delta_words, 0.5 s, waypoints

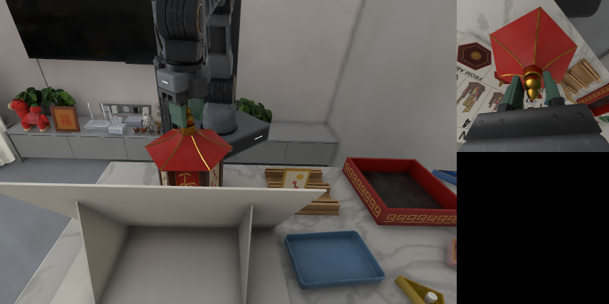R -81 227 474, 0 100 1, 64 -1 77, 37. Base. Camera 462, 2 56 83, 100 -4 0

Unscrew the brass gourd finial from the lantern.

R down 1 cw 66 B500500500
